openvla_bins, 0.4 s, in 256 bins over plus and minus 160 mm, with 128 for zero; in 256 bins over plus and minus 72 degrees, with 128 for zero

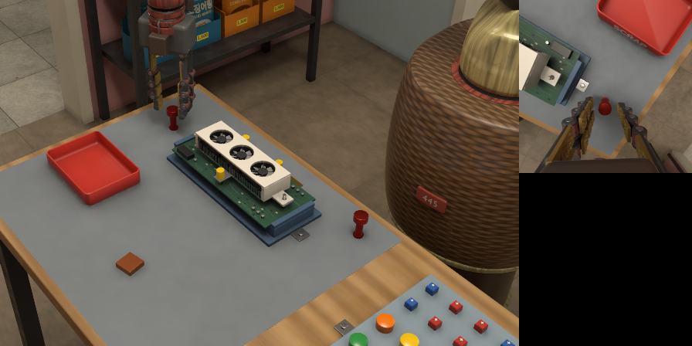R -166 -135 1433, -3 77 64, -95 -21 21, 42. Camera 885, 3 -77 -64

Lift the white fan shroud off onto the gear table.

152 117 81 129 107 111 140
